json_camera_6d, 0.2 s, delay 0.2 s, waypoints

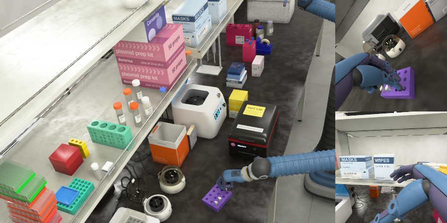R 626 -657 2052, -60 80 7, -75 -59 31, 116, tips 15 -27 139, 23 111 142, 6 111 142, -11 111 137. L 276 356 1641, -12 71 69, 97 23 -7, 3, tips 15 -31 145, 24 -48 143, 7 -50 142, -9 -36 57. Camera 2231, -14 -78 -61
{"right": {"position": [0.626, -0.657, 2.052], "rotation": [-0.293, -0.131, -0.947, -0.746, -0.588, 0.312], "gripper": 0.116, "thumb": [0.015, -0.027, 0.139], "index": [0.023, 0.111, 0.142], "middle": [0.006, 0.111, 0.142], "ring": [-0.011, 0.111, 0.137]}, "left": {"position": [0.276, 0.356, 1.641], "rotation": [0.214, -0.663, 0.718, 0.969, 0.235, -0.072], "gripper": 0.003, "thumb": [0.015, -0.031, 0.145], "index": [0.024, -0.048, 0.143], "middle": [0.007, -0.050, 0.142], "ring": [-0.009, -0.036, 0.057]}}

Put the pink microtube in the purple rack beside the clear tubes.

{"right": {"position": [0.626, -0.658, 2.052], "rotation": [-0.292, -0.132, -0.947, -0.746, -0.589, 0.312], "gripper": 0.116, "thumb": [0.015, -0.027, 0.139], "index": [0.023, 0.111, 0.142], "middle": [0.006, 0.111, 0.142], "ring": [-0.011, 0.111, 0.137]}, "left": {"position": [0.280, 0.367, 1.650], "rotation": [0.215, -0.662, 0.718, 0.969, 0.235, -0.073], "gripper": 0.000, "thumb": [0.016, -0.040, 0.145], "index": [0.022, -0.042, 0.140], "middle": [0.006, -0.044, 0.139], "ring": [-0.009, -0.036, 0.057]}}
